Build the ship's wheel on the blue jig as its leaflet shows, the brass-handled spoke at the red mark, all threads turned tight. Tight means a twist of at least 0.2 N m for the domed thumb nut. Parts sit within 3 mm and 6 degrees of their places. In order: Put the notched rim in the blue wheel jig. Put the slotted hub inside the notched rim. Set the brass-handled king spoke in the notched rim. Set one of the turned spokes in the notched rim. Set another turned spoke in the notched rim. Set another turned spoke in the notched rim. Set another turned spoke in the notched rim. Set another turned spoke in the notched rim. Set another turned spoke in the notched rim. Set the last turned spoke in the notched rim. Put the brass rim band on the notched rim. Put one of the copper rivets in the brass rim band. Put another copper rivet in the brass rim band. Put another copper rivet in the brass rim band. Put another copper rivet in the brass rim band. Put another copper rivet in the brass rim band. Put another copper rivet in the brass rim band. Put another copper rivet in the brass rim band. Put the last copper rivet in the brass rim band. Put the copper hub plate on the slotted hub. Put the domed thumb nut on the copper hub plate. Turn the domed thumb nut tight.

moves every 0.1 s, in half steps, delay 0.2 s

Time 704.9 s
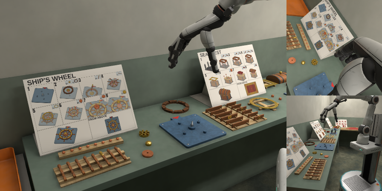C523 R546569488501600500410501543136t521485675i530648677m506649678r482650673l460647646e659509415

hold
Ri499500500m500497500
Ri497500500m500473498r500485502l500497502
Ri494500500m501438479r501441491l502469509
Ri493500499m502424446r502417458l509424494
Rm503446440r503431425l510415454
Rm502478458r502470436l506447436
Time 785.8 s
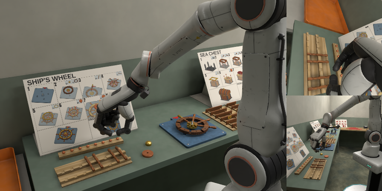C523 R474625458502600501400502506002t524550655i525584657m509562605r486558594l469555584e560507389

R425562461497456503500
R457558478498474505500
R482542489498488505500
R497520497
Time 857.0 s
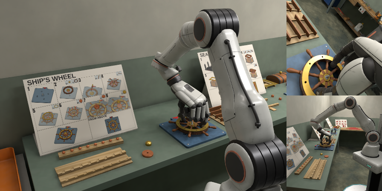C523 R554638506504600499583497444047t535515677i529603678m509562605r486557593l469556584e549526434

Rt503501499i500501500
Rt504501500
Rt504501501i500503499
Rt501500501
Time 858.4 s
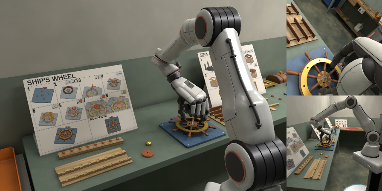C523 R554634506503600499583497444045t530515677i530601678m509562605r486557593l469556584e550525432

hold
R483474512499500498500t495503499i493508497r500500501
R464456527t492510492i491504485
R444486545497500497500t494514483i495498480
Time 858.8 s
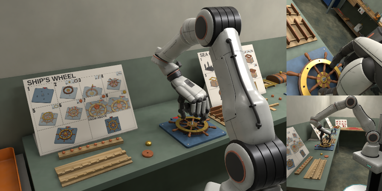C523 R553633506504600499583496444045t530516677i530601677m509562605r486557593l469556585e550525432

R435532556494502496500t497511482i499494484
R453556541t499503490i502491493
R478556519t500505494i501490499
R496530502t501510497i500495500
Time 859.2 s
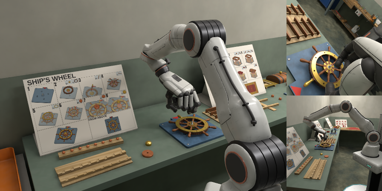C523 R543631515506600496582493444029t523530661i523600658m509562605r486557594l469556585e543534441

Rt501510497i500495500
R501496497t501507499
R499498498t501502500
hold
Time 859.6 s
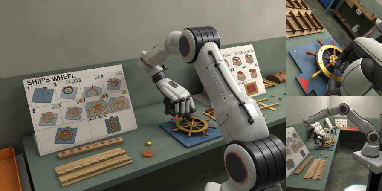C523 R540639518506600496582493443015t524540655i524591657m509562605r486557594l469556585e541540445

Rt500502500i500499500
Rt500500499i500498499
R501502497t500501500i500499500
R501508497t500502499i500497499r500500499
R501510497t501507498i501493498m500500496r500501496l501500497
R501510497t500501500i500501500m500500501r500501500l501500500
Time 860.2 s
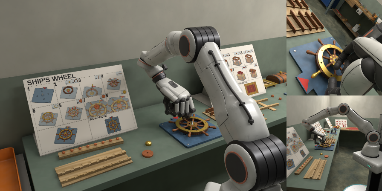C523 R540639518506600496582493444012t524542654i525589656m509562605r486557594l469556585e541540445

R501508497i500503501r500500501
R501506497
Rr500500501
hold
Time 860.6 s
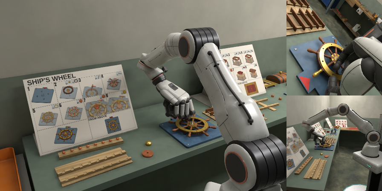C523 R540642518506600496582493444009t525545654i525588656m509561605r486557593l470556584e541540445

hold
Rt500504500i500497500
Rt500506500i500495500
Ri500495500
Ri501495500
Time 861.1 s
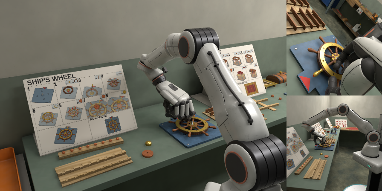C523 R540642518506600496582493444008t525546654i525588657m509562606r486557594l470556585e541541445

Rt500502500i501495500
Rt500502500i501495500
Rt500503500i500495500
Rt500499500i500499499
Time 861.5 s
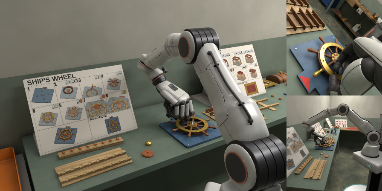C523 R540642518506600496582493444000t525550655i526582657m509562606r486557594l470556585e541541445

Rt500501499i500497498m500500499r500500499l500500499
Rt501504498i501495497m500499495r500500496l500500496
Rt500503498i500497498l501500496
Rt500502499i500498499m500500495r500500496l501501496
Rm500500496r500501496l500501497
Rm500501497
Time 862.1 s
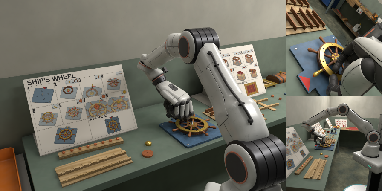C523 R540642518506600496582493444000t524550655i526581657m509561602r486557590l470556581e541541445

Rm500501498
hold
R502498499500502500500
R504498500500504500500
R506498504500506500500
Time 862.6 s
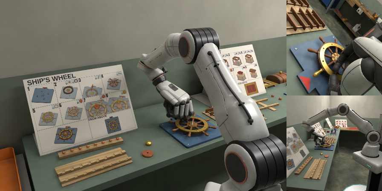C523 R540642518506600496582493444000t524550655i526581657m509562597r486558587l469557578e541541445

R506498504500506500500
R504498500
hold
hold
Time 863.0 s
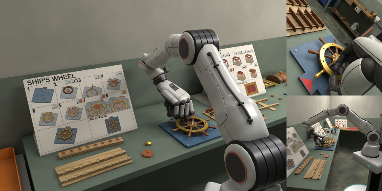C523 R541642519506600496580493441000t524550655i526581657m509562597r486558587l469557578e541542447

hold
hold
R504498498
hold
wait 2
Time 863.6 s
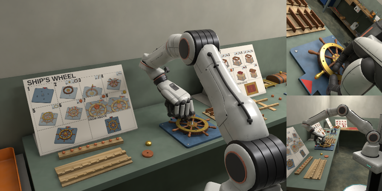C523 R541642519506600496580493440000t524550655i526581657m509562597r486558587l469557578e541542447

Rt500501499i500499499
Rt500499500i500499500
Ri500501500
Rt500498500i500502500
Rt500497500i499504500
Rt500496500i499506500m500500503r500500503l500500502
Rr500498504
Rt500499500m500500503r500498504l500500502
Rm500500503r500500503l500500502
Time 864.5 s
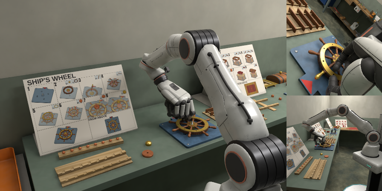C523 R541642519506600496580493440005t524547654i525585657m509562598r486558587l469557579e542542447

Rm500500503l500500502
Rm500500503r500501502l501500502
Rm499500503
Rr500500501l501499501
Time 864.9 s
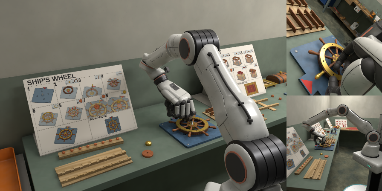C523 R541642519506600496580493440008t524546654i525588657m509562602r486557592l469557582e542542447

Rm500500502l500499501
Rl500499501
R498488496t500501500i500498499
R496472495503496501500t501505499i501495498m500500498r500500498l501500499
R478462486503480501500t500501500i500498499m499500500r499500500l501500501
R450464468502458504500t501504498i501495498m500500498r499500498l500500499
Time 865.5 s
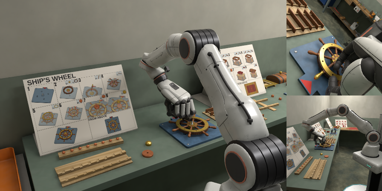C523 R541642519506600495580493440007t524546654i525588657m509562605r486557593l470556584e542542447

R423470456502440505500t500499500i500499500m500500501r500500501l500500501
R406476448503426507500t500503499i500496499m500500498r500501498l500500498
R403484445503420507500t499498501i499502501m500501502r500500502l500500501
R402490444501418508500
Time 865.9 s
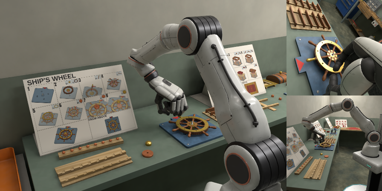C523 R528634512503600499596497473002t525549653i526583655m509561604r486557593l470556584e539531435

R400496444498418510500t500498501r500500502
R401498446498420510500
R400502449496418511500l501500500
R402508450495420509500
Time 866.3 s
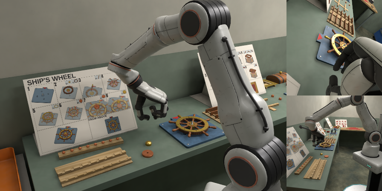C523 R509633502498600499596502527004t524548654i525585656m509562605r486557594l469556584e537520417

R403514452494422507500
R406520453493426508500
R426528463493440508500
R452532476496460506500
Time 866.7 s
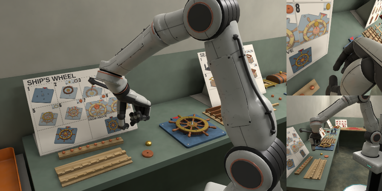C523 R486635490496600493562508578005t524548654i525586656m509562605r486557594l470556584e539515406

R475524489498478505500
R492510497
hold
hold
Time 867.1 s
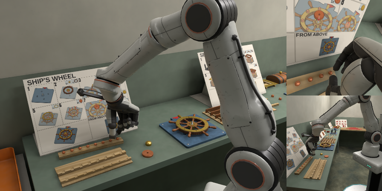C523 R474641483496599487531513594005t524548654i525586656m509562605r486557594l470556584e537515404

hold
hold
hold
R503498503
hold
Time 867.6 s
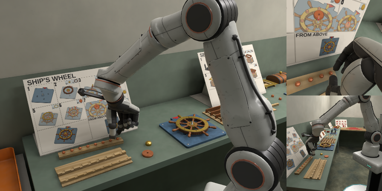C523 R474642484495599487532514594005t524548654i525586656m509562605r486557594l470556584e538515404

hold
hold
R502502499
R502506499
R501510502
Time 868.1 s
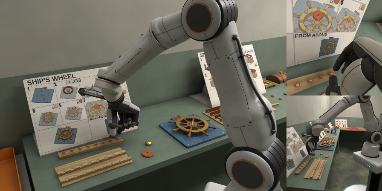C523 R474641484495599487532514594005t524548654i525586656m509562605r486557594l470556584e538515405

R501510502500502500500
R501508502
R500506500
R502506499
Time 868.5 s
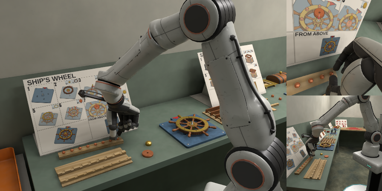C523 R474643484495599487532514594005t524548654i525586656m509562605r486557594l470556584e537516406

R501508497
R502508499
R502506499
R502504499
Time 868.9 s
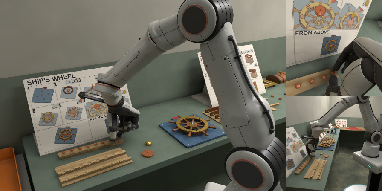C523 R474646484495599487533514593005t524548654i525586656m509562605r486557594l470556584e536516406

R502504499
R502498499
Ri500501501
hold
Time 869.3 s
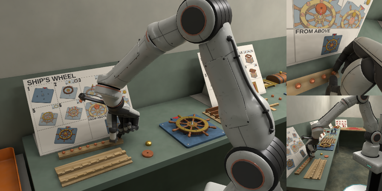C523 R474647485495599487533514593005t524548654i525585656m509562605r486557594l470556584e535517407

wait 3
Rt500504500i500496500
Rt500505500
Ri500495500
Rt500503500i501495500
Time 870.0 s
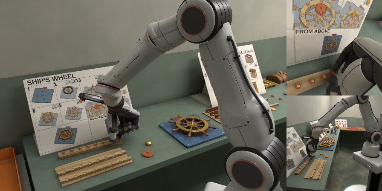C523 R474646485495599487533514593002t524550654i525584657m509562605r486557594l470556584e535517407

Rt500503500i501495500
Rt500498500i500499500
Rt500500499i500499499m500500499r500500499
Rt501502498i500498498m500500496r500500496l500500497
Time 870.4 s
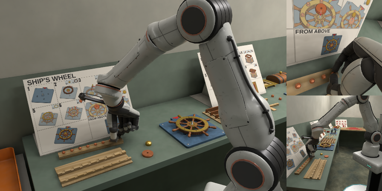C523 R474646485495599487533514593000t524553655i526579657m509562605r486557594l470556584e535517407

Rm500499495r500500496l501500496
R501498497t500504499i500497499m500500495r500500496
Ri500496499m500500495r500500496l501501496
Rt501505498m500500496r500500496
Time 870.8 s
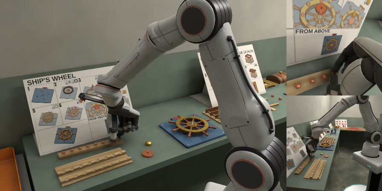C523 R474646485495599487533514593000t525553654i526579656m509562601r486557590l470556581e535517407

Rt501506498i501495498m500500496r500501496l500501497
Ri501495498m500500496r500501496l500501497
Rm500500496r500501496l500501497
Rm500500496r500501496l500501497
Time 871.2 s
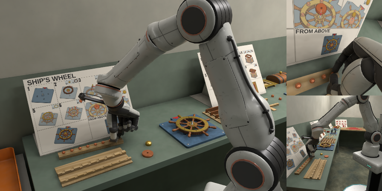C523 R474646484495599487533514593000t524553655i526578656m509562596r486557586l470557577e535517406

R501500497
Rt501506497m500501497r499502498l500501498
hold
hold
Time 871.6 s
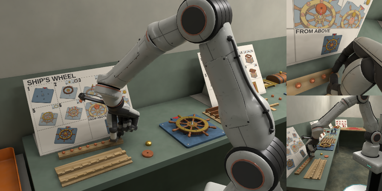C523 R474646484495599487533514593000t524553655i526578656m509562591r486558581l469558574e535516406

R502498499494500501500m500501499r500502498
R503498501490500502500
R503496503488500503500
R504494505487500506500
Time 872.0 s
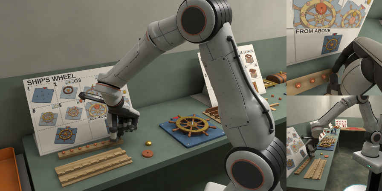C523 R474646484495599484533517593000t524553655i526578656m509564589r486561580l469559573e535517407

R502494505485500507500
R504492505483500506500
R502488504484498507500
R504482505484498507500
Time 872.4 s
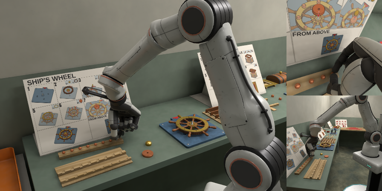C523 R474646484491596474532528591000t524553655i526578656m509564589r486561579l469559572e536517409

R511464506
R525446511496500502500
R553436524498496501500
R585438542497494499500
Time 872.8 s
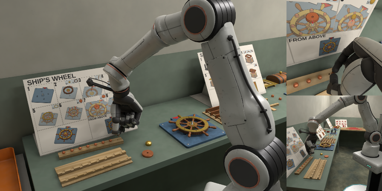C523 R475641485488593465530537588000t524553655i526578656m509564589r486561579l469559572e538517411

R607450552496494502500
R613466554496492502500
R619478558497492499500
R614486558497492499500
